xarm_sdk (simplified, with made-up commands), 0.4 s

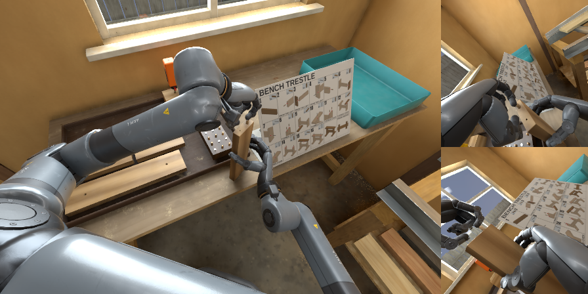R 488 64 1005, 38 93 2, 93 -38 1, 63, tips 17 8 124, 27 87 125, 6 87 124, -16 88 121. L 497 76 1107, 7 -3 -100, -86 50 -8, 8, tips 17 -29 107, 25 -63 109, 6 -44 74, -13 -40 66. Base. Camera 117 20 1499, 57 17 -80, 29 -96 0
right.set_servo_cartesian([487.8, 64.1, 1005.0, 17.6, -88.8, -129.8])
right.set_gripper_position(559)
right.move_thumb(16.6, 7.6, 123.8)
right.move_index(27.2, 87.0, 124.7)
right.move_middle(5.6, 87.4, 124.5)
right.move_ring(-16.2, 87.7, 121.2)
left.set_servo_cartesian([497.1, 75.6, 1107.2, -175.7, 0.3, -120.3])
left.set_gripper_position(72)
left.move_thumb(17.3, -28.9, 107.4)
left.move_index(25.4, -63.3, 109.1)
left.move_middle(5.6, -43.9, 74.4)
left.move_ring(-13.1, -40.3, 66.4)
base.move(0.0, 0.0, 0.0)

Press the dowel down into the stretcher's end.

right.set_servo_cartesian([488.3, 64.3, 998.6, -14.8, -89.5, -97.3])
right.set_gripper_position(429)
right.move_thumb(19.3, 55.3, 110.9)
right.move_index(26.2, 58.8, 120.8)
right.move_middle(5.6, 70.3, 122.5)
right.move_ring(-17.2, 80.4, 121.1)
left.set_servo_cartesian([498.2, 77.3, 1134.5, -177.4, 0.6, -120.3])
left.set_gripper_position(96)
left.move_thumb(17.2, -28.9, 107.4)
left.move_index(25.8, -67.3, 112.5)
left.move_middle(5.6, -43.5, 73.8)
left.move_ring(-13.3, -40.0, 66.1)
